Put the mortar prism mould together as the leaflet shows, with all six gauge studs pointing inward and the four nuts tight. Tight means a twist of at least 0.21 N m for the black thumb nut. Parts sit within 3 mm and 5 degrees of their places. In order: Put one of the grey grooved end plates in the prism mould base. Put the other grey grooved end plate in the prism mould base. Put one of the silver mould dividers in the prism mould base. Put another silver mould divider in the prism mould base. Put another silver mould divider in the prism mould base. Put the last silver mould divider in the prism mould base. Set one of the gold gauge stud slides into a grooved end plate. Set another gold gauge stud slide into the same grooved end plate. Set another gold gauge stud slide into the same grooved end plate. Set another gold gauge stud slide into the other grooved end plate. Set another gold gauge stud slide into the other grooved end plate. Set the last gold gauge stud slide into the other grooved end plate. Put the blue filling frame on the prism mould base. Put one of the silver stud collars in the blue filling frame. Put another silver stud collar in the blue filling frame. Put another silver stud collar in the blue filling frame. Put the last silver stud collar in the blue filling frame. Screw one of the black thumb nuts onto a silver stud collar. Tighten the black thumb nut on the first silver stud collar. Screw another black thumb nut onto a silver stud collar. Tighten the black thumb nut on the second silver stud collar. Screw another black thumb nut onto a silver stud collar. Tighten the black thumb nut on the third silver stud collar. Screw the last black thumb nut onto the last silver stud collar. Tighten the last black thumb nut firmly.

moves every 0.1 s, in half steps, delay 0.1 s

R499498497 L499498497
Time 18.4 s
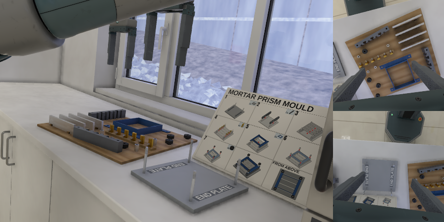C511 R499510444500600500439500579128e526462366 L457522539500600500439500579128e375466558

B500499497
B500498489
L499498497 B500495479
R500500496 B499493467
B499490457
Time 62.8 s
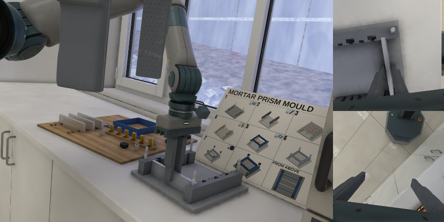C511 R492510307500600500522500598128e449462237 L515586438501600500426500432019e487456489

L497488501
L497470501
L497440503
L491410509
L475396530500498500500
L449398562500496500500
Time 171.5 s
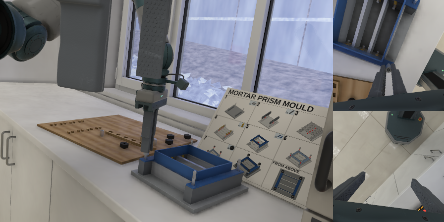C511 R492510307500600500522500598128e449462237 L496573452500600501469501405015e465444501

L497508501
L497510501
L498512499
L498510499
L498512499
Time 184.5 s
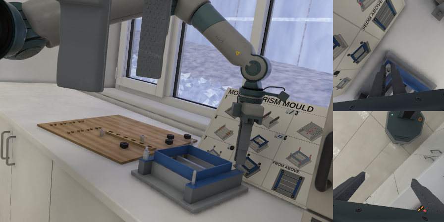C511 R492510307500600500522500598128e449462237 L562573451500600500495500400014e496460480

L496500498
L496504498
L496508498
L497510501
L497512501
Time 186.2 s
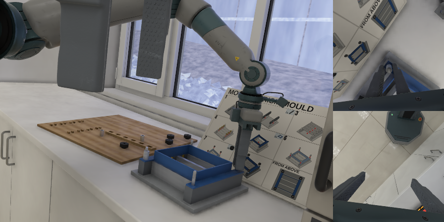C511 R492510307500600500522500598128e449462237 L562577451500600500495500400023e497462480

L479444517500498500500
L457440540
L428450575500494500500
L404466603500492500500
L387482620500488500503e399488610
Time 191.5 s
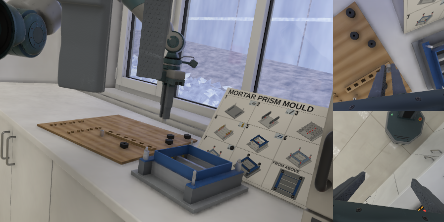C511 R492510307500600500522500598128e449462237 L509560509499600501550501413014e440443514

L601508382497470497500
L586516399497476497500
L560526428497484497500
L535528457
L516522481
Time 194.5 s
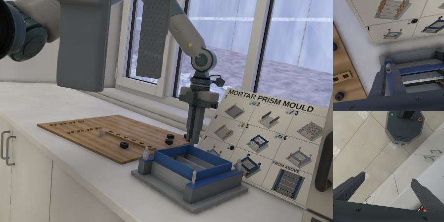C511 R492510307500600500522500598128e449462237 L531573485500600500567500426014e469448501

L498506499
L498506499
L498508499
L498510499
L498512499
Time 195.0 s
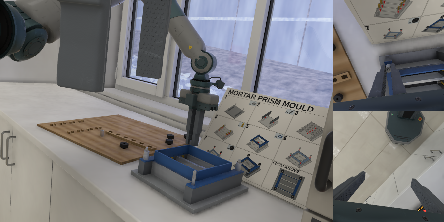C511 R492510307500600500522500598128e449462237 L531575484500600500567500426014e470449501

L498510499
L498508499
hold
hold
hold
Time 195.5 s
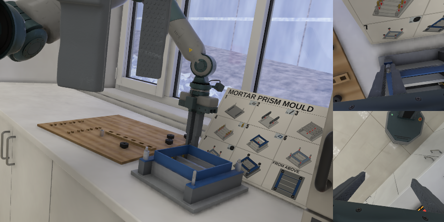C511 R492510307500600500522500598128e449462237 L531577484500600500567500426014e472450501

L498498499501500498510
L498498499501500498509
hold
hold
L496494498
L496478498
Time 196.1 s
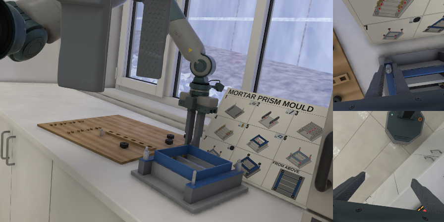C511 R492510307500600500522500598128e449462237 L531577485501600500567500426023e472450501

L493462501
L474446512
L445440528
L408450550
L375464570e393462541
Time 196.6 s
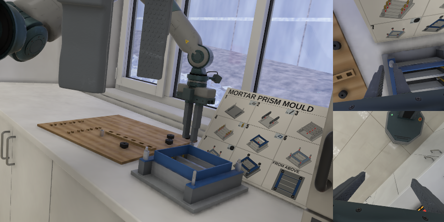C511 R492510307499600500522500598128e449462237 L527569487501600500567500425023e466446502

L355480580501500503504e384466541
L349490584501500503500e380468535
L348496586e379472528
L346498585
L345500587
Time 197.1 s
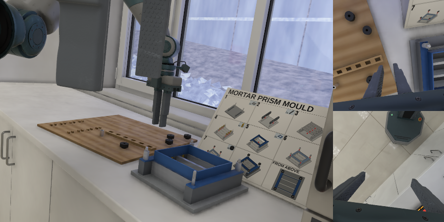C511 R492510307500600500522500598128e449462237 L500566503501600500567499426027e441439510

L342502588
L342506588
L342512588
L347520588
L354530582
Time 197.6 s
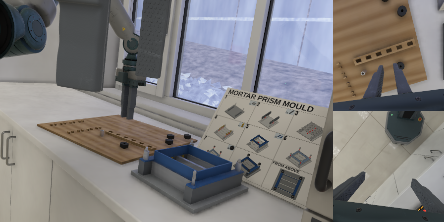C511 R492510307500600500522500598128e449462237 L469567520501600500567499426027e416435513

L377546571
L405560553
L440562534
L470552517
L486532507
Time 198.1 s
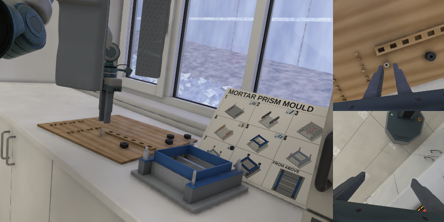C511 R492510307500600500522500598128e449463237 L449578532501600500567499426027e404439516

hold
hold
hold
hold
hold
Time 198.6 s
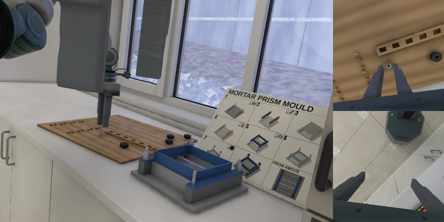C511 R492510307500600500522500598128e449463237 L448581533500600500567500426027e406441517

L498508499
L496520498
L496532498
L496538498
L498534499
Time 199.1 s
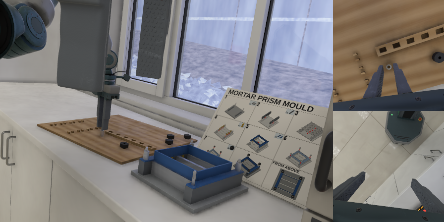C511 R492510307500600500522500598128e449462237 L448584533500600500567500426027e408442518

L498524499501500498500
L499514497
hold
hold
L498498499500500500473
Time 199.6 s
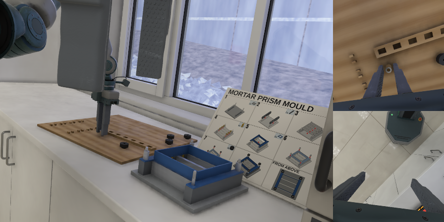C511 R492510307500600500522500598128e449462237 L448589533500600500567500426027e412445520

hold
hold
hold
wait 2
L496480498
L497458497e471478487
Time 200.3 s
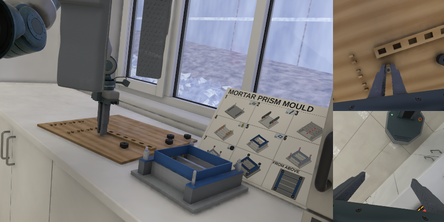C511 R492510307500600500522500598128e449462237 L448589533500600500567500426014e412445520

L503424488e454458472
L514400474e450446461
L535390443
L556396411
L577418381
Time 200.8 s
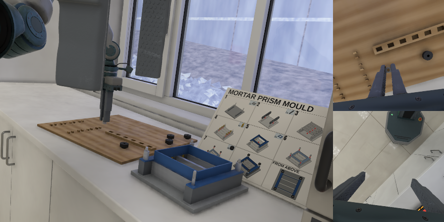C511 R492510307500600500522500598128e449462237 L451573528501600501567500426014e405437514

L589438365
L593458356e584462462
L595472352e570496491
L594480350e557532524
L596484350e568546534
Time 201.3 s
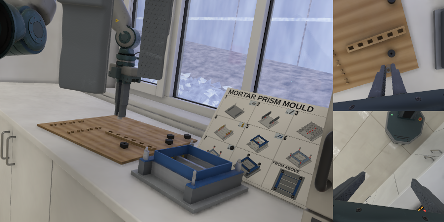C511 R492510307500600500522500598128e449462237 L470562501499600501567501426014e418426505

L598486351
L600490350
L601494348e642522473
L602496347e644530470
L600496346e643536463
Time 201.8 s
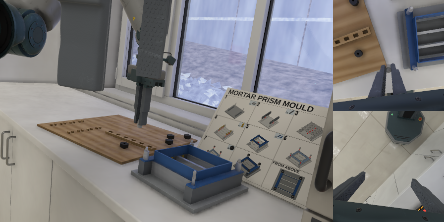C511 R492510307500600500522500598128e449462237 L489560472499600502567502425014e438431505

L598496349e641540453
L598498349e642546446
L601502348e640558446
L599504348e637570442
L598508351e629576441
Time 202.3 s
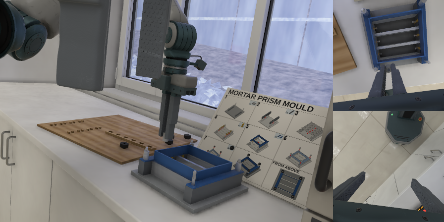C511 R492510307500600500522500598128e449462237 L510560443499600502567502425014e466438495

L588510367e613566433
L574514387e597564439
L552520421e570552453
L532526451e547540469
L515522476e528526482
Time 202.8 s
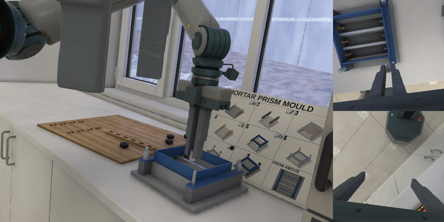C511 R492510307500600500522500598128e449462237 L525563420500600501567501425014e488450482

hold
hold
hold
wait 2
L497502501
L497508501
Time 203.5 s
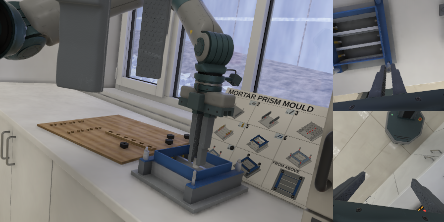C511 R492510307500600500522500598128e449462237 L527565418500600500567500426014e491452481

L497512501
L497514501
L499512502
L498512499
L498512499
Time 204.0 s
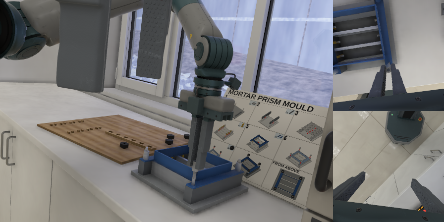C511 R492510307500600500522500598128e449462237 L527568418500600500567500426014e492453480

L498514499
L497514501
L497514501
L497514501
L498512499
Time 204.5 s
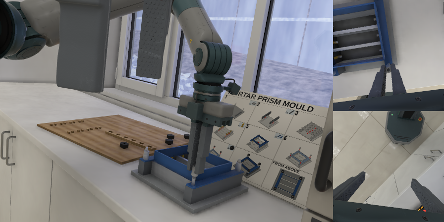C511 R492510307500600500522500598128e449462237 L527571418500600500567500426014e493455480

L500510500
hold
L497502501
hold
L496502500
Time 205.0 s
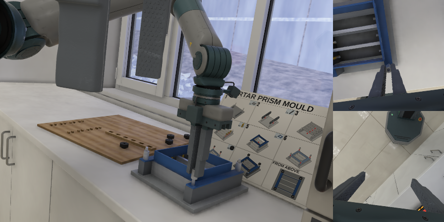C511 R492510307500600500522500598128e449462237 L527573418500600500567500426014e494456479

L496502498
L498504499
L498506499
L497510501
L497514501
L497516501
L497510501
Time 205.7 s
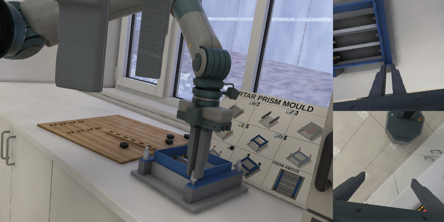C511 R492510307500600500522500598128e449462237 L527574418500600500567500426014e494456479

L497510501
L498510499
hold
hold
hold
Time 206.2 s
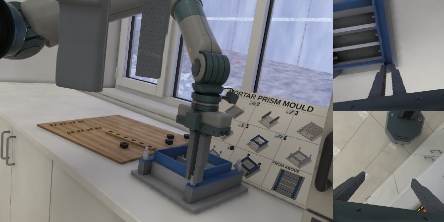C511 R492510307500600500522500598128e449462237 L527577418500600500567500426014e495457478

hold
L497500501500500500510
L497496501500500500509
L497482501
L497462503
L487440514e471480529
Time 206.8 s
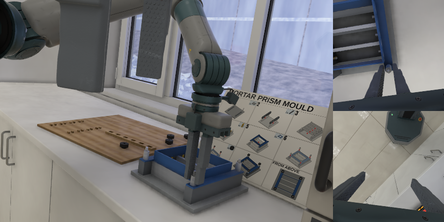C511 R492510307500600500522500598128e449462237 L527576418500600500567500426023e495457478

L474426537500498500500
L452434575500494500500
L434448608500490500520
L418468634500488500500
L412482642500488500500e376544645
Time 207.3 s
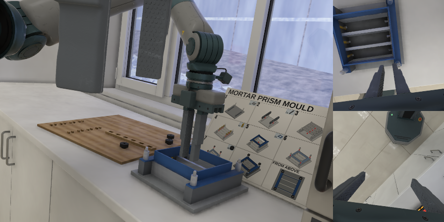C511 R492510307500600500522500598128e449462237 L521565427501600500569500427028e484453490

L413492640502490501500e373566642
L417496631502490501500
L430498609504492502500
L447500581504492502500
L460500558
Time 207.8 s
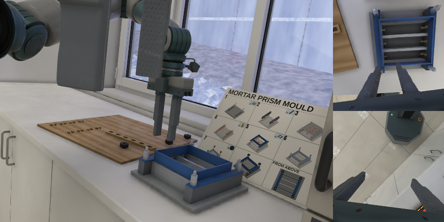C511 R492510308500600500522500598128e449462237 L505562454501600499574498433043e457466519

L469500547504496502500e451582544
L470500546502496501500e451616544
L471500544e457658540
L472500542e464698530
L468502549502496501500e465720513
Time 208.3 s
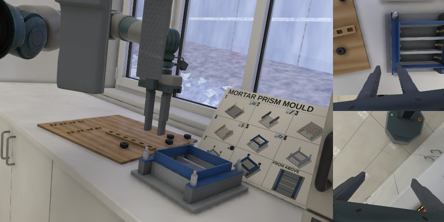C511 R492510307500600500522500598128e449462237 L499562464501600500576499435043e444488530

L460504563502494501500e455702497
L453506573504492502500e442660493
L449506578504492502500e433614493
L447508581504492502500e424572498
L449510582504492502500e413534506
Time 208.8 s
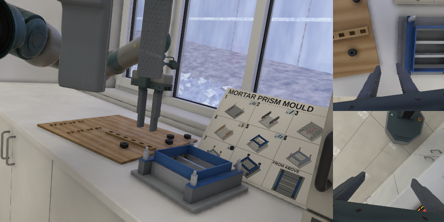C511 R492510307500600500522500598128e449462237 L492563476501600499578498437043e435528531

L449512582504492502500e407512510
L447516586504492502500e401506509
L439530598502492501500e383520501
L435548607502490501500e374528492
L442568592502490501500e379518490
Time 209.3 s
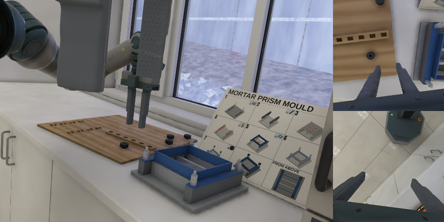C511 R492510307500600500522500598128e449462237 L482567492501600499581499441043e415535531

L456578568e403508490
L475572539e440504492
L487556518e468504494
L495532506503498499500
L497514501
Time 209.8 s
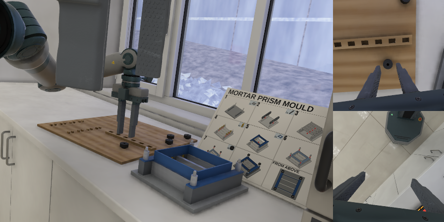C511 R492510307500600500522500598128e449462237 L474581505500600500583500445043e397539529

hold
hold
hold
hold
hold
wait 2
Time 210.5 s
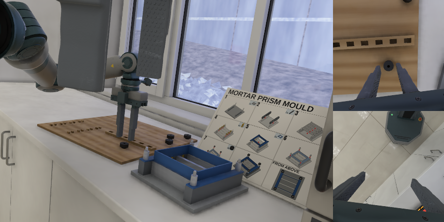C511 R492510307500600500522500598128e449462237 L474583505501600500584500446043e396539529

L497498497
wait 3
L498508499
L496518498
L496530498
L496534498
L498532499
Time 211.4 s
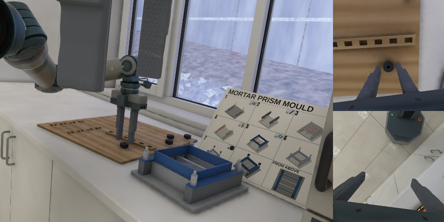C511 R492510307500600500522500598128e449462237 L474586505501600500584500446043e395540529

L498524499
L498514499500500500500
hold
hold
L496498498500500500460
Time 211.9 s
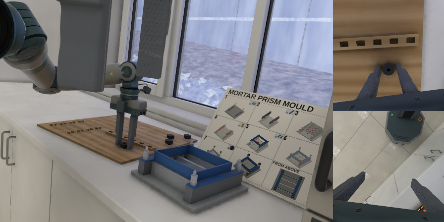C511 R492510307500600500522500598128e449462237 L474590505500600500584500445043e394541528

L498498499500500500460
L498496499500500500460
hold
hold
L497498497
L497498497500500500469
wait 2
L498498499
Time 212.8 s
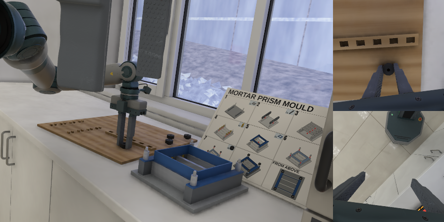C511 R492510307500600500522500598128e449462237 L474590505500600500584500445030e394541528

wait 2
L498482499
L499462497500498500500
L499432493501494498500
L503408484500488500500
L512388459502478501500e563446527
L525382432502472501500e587412536
